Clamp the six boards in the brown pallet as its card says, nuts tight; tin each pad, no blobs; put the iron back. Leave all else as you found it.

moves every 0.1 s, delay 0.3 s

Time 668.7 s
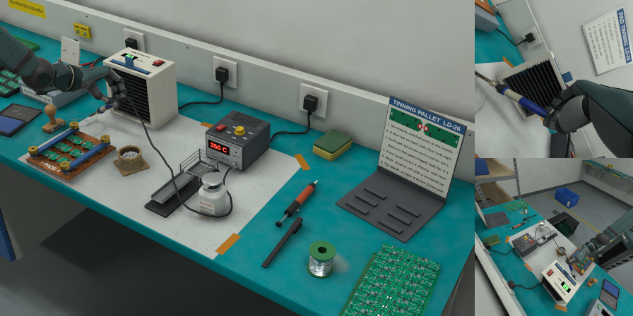C536 R423697582552585509544464582006t515535624i524557626m506556625e341595514

R501501510500499500500
R501500506
hold
hold
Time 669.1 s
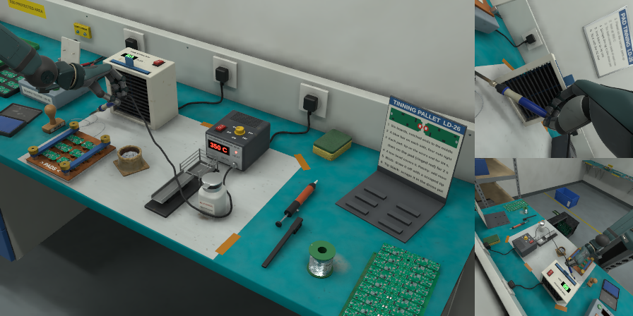C536 R424698586552585510543464583006t515535624i524557626m506556625e342597516

R499500500
hold
hold
hold
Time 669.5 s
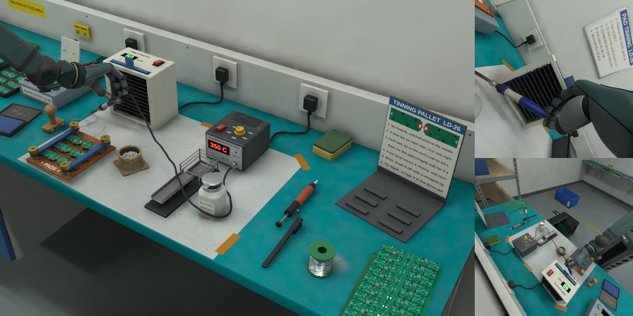C536 R424698587552585510543464583006t515535624i524557626m506556625e342597516

R500501501
R501502501
R502502502
R501502501
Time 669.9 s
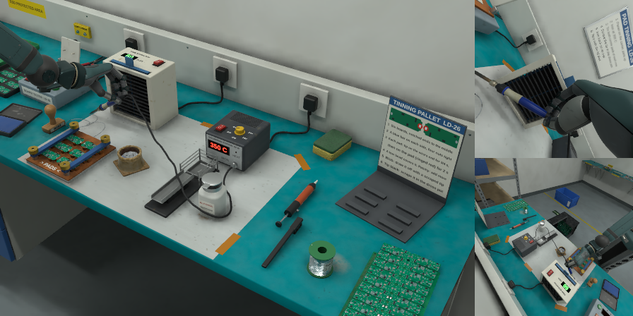C536 R424698587552585510543464583006t515535624i524557626m506556625e342598516

R501502500
R501502499
hold
R500500500
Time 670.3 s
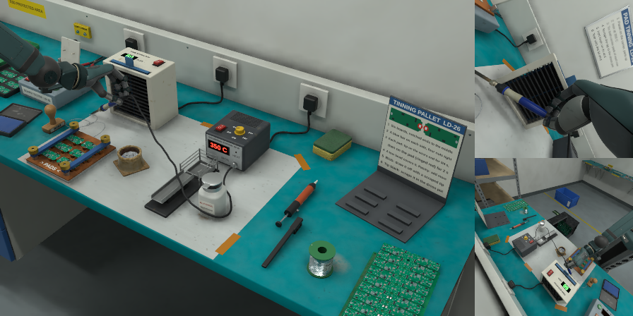C536 R424699587552585510543464583006t515535624i524557626m506556625e343599517

hold
hold
hold
hold
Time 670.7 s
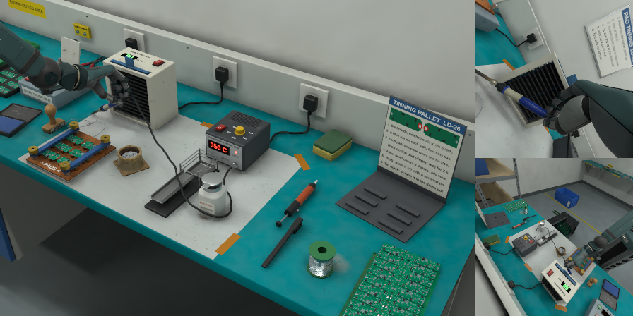C536 R425700587552585510543464583006t515535624i524557626m506556625e343599517

R500499499
R500497495t503516494i497490496
R499496491500501500500
R499496487500502500500
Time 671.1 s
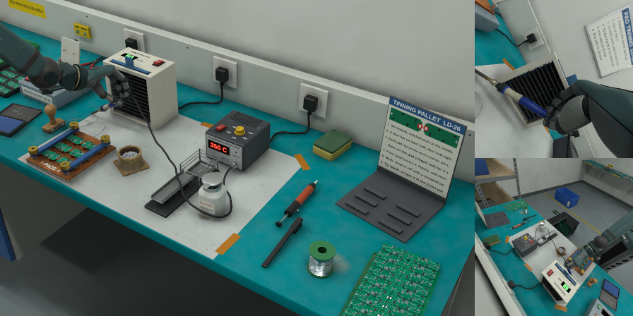C536 R425700587552585510543464583006t515535624i524557626m506556625e343599517

R500497487
R500498492500501500500
R500500497
hold
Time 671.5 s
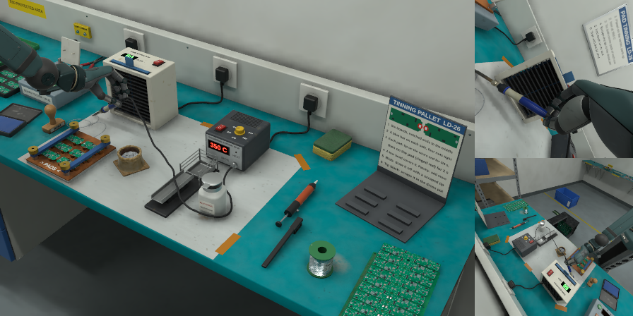C536 R425698582552585509545464582006t516535624i523557626m506556625e342596514

hold
hold
hold
hold
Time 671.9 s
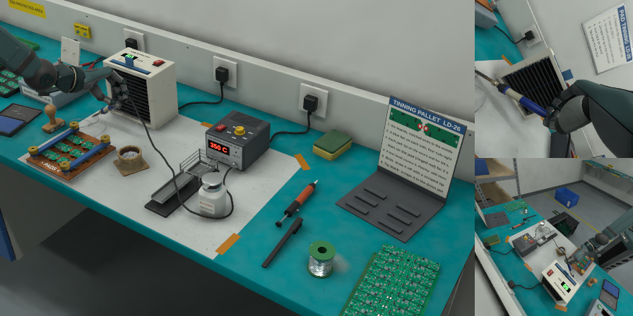C536 R425698582552585509545464582006t516535624i523557626m506556625e342596514

hold
R500491496500501501500
R502483491499501502500
R506481479496503504500
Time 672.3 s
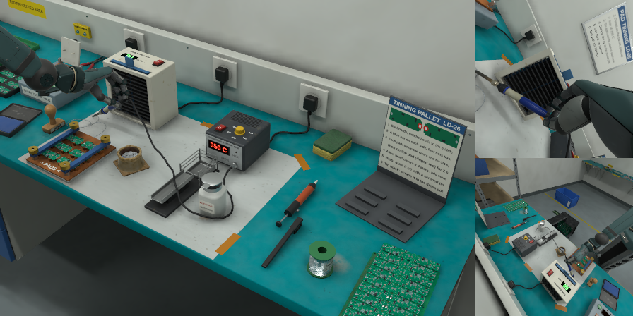C536 R425698582552585509545464582006t516535624i523557626m506556625e342596514

R511483468493504506500
R513484462492505508500
R513485460492506508500
R507489458493506508500t501515495i499490497
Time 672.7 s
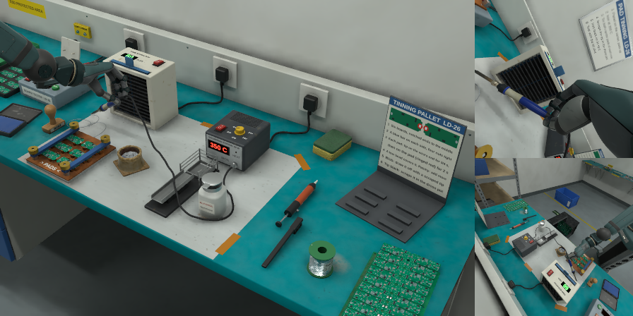C536 R427691573547588502550472582006t516535624i523557626m506556625e339590508

R500494456494506507500
R495498454495505507500
R493500455495505506500
R492503458496505506500
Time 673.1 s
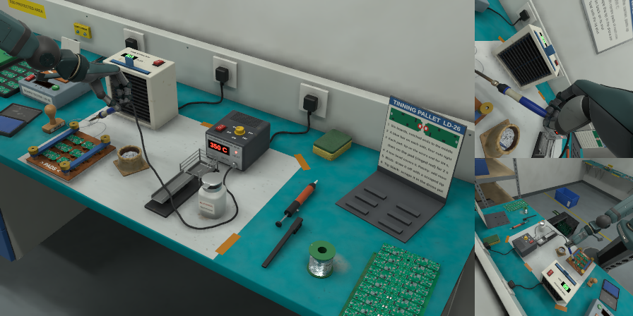C536 R429687555536592489560486579006t515535624i524557626m506556625e337585500

R493506462496505506500
R494512473497503504500
R495515484499502501500
R498510492
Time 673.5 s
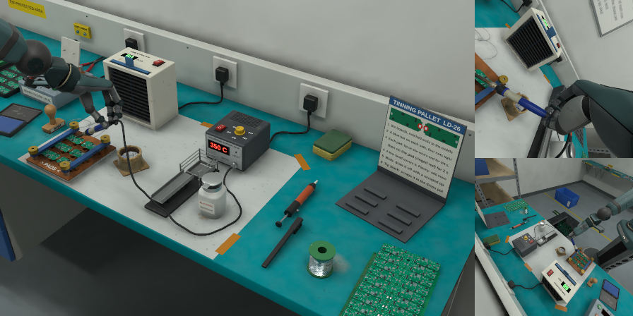C536 R425688536527594480566497575006t515535624i524556626m506556625e334581494

R500503497
hold
hold
R501501506500499501500
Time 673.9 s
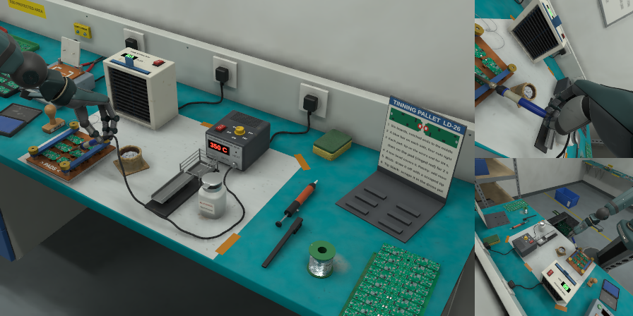C536 R424692532526594479568498574006t515535624i524556626m506556625e335581493

R503503510
R502503508500499500500
hold
hold
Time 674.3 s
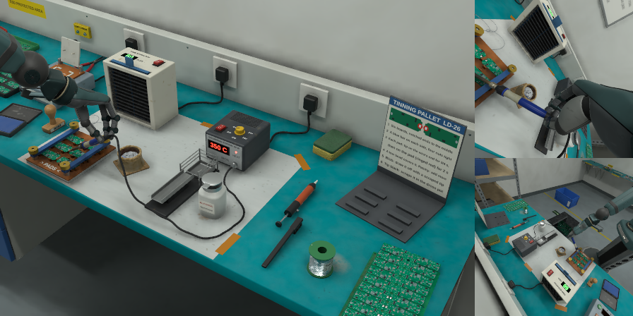C536 R425693534525595479567499574006t515535624i524556626m506556625e336582494

hold
hold
hold
R500499500
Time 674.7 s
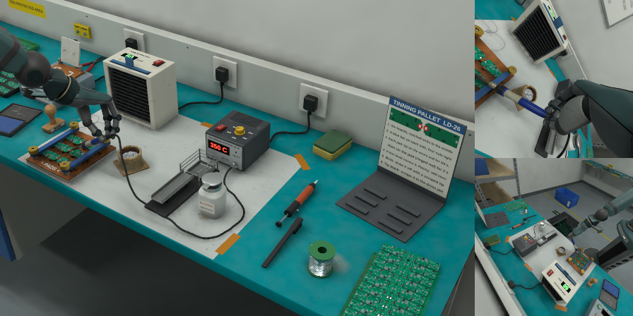C536 R425693535525594479567499575006t515535624i524556626m506556625e337583494

R500500501
R501502501
R501504501
R501504500
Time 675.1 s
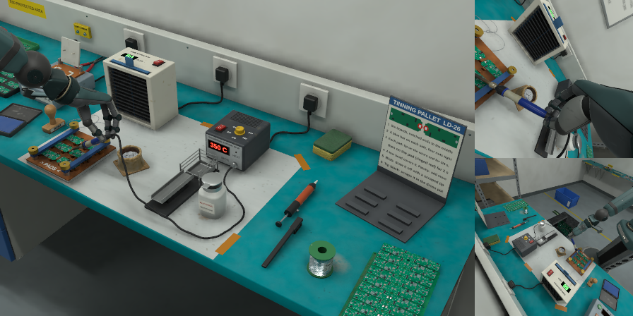C536 R425693535525594479567498575006t515535624i524556626m506556625e337583494

R501503500
hold
hold
hold
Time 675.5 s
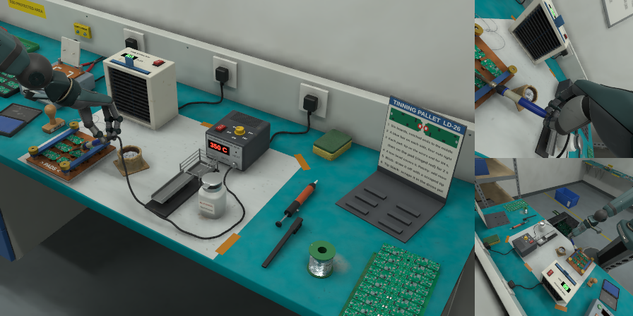C536 R426695535526594479567498575006t515535624i524556626m506556625e338584495

hold
Rt503516495i498490496
hold
hold
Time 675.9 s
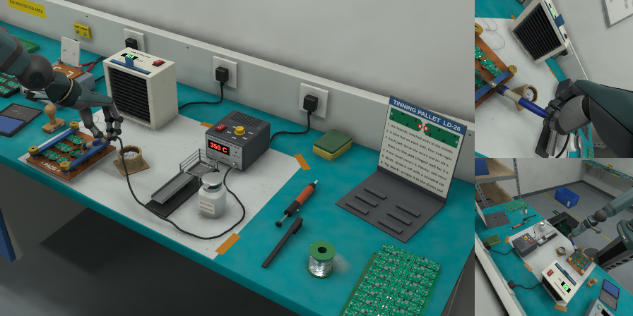C536 R426695535526594479567498575006t515535624i524556626m506556625e338584495

hold
hold
hold
hold
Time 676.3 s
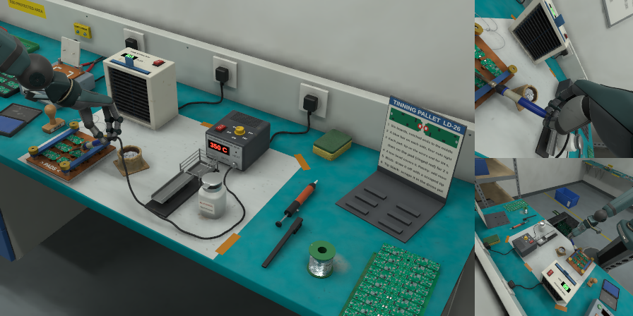C536 R426695535525594479567499575006t516535624i524556626m506556625e338584495

R500491502
R501483506500499500500
R505480517501498498500
R508483528503497497500
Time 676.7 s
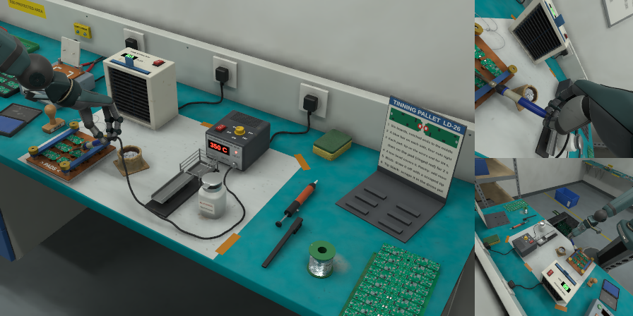C536 R426694535525594479566499575006t516535624i524556626m506556625e337583495

R510492536504496496500
R510498540505496495500
R508501542506496494500
R505502542506496494500
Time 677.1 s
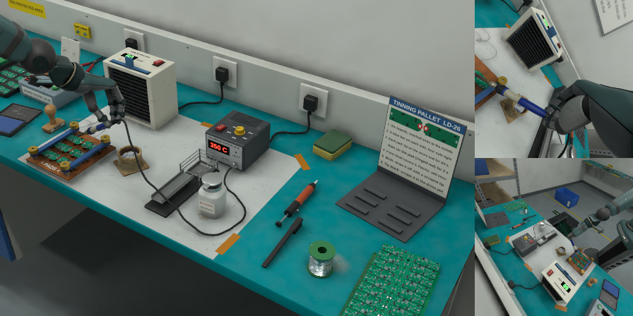C536 R429687546530594483563493577006t516535624i524556626m506556625e337584497

R498507541507496494500
R491513540508496493500
R487515539508495493500
R486515536507495494500
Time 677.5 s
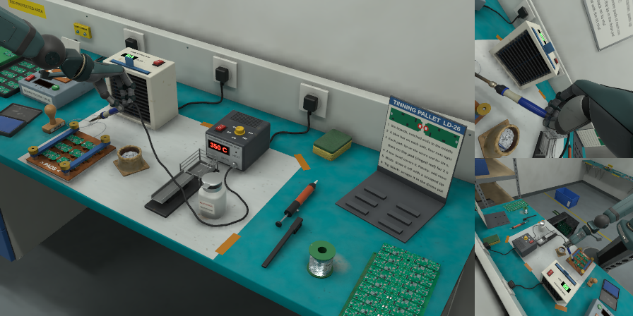C536 R431689564539592494558481580006t516535624i524556626m506556625e340589505

R486515526506497496500
R488514515504498498500
R492508507502499499500
hold
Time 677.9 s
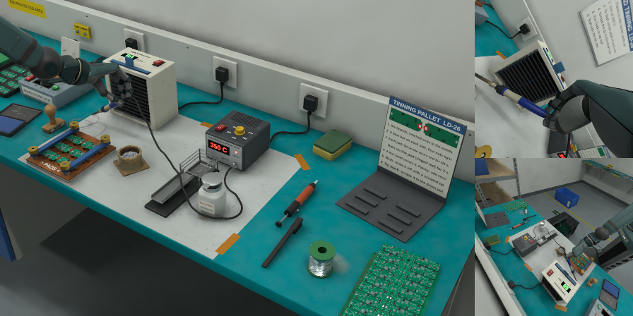C536 R426695579546589506551469580006t516535624i524556626m506556625e341594512

hold
hold
hold
R505492494499501501500
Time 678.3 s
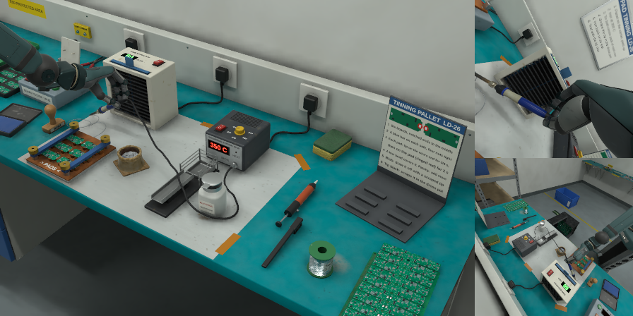C536 R425698581547588508549467580006t516535624i524556626m506556625e342595513

R511485486497502502500
R513482475495503504500
R513483467493504505500
R511485462493504506500
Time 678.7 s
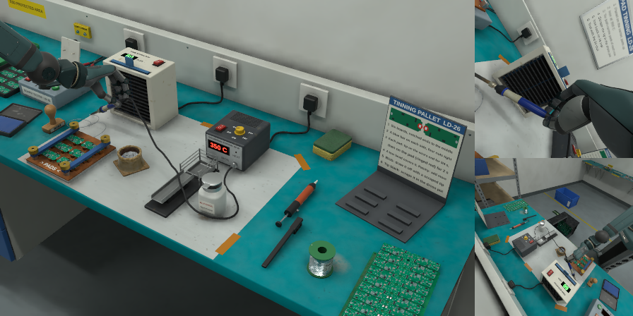C536 R427694578546589505551469580006t516535624i524556626m506556625e341593511

R507487460493504506500
R498491459495504505500
R489496459496504504500
R485498459496504504500
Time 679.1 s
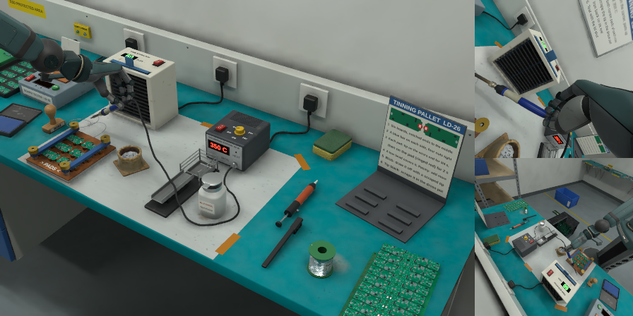C536 R431688562538592493558482579006t516535624i524556626m506556625e339588504

R484499460496504504500
R484500460497504503500
R484500460497504503500
R485502463497504504500
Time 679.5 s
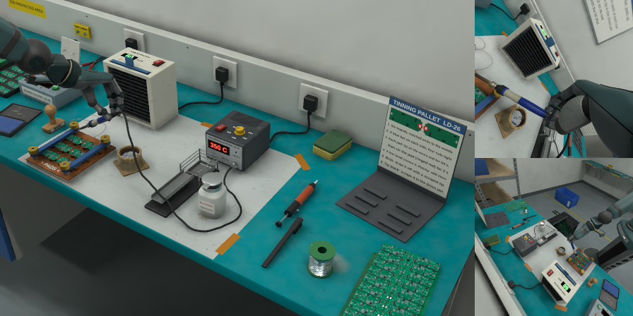C536 R425687544532593486564490577006t516535624i524556626m506556625e334581496

R487506467497504503500
R490512477498503502500
R494514486
R498510494
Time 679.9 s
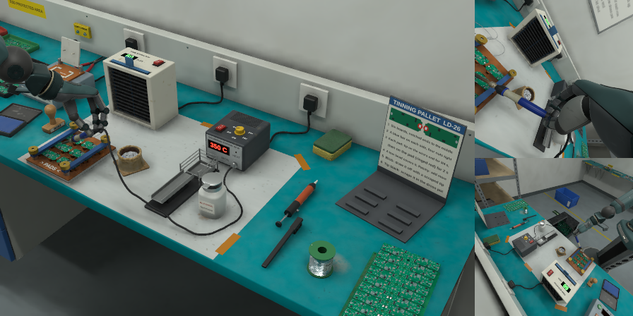C536 R418688529528594480568495573006t516535624i524556626m506556625e329577490

hold
R500499499
hold
hold
